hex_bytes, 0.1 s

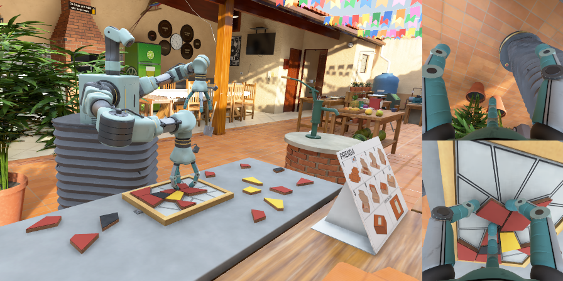R -84 422 1045, 2 100 3, 48 1 -88, 51, tips 0 -33 147, 29 17 147, -29 16 147. L -55 201 1605, 0 100 -1, 19 -1 -98, 142, tips 0 82 147, 71 -41 147, -71 -41 147. Base. Camera 454, 1 23 97, 100 -6 0

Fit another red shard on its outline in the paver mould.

8437D07998067FB773A48800800800800800800800800800800800800800800800000800800800800800800800800800800800800
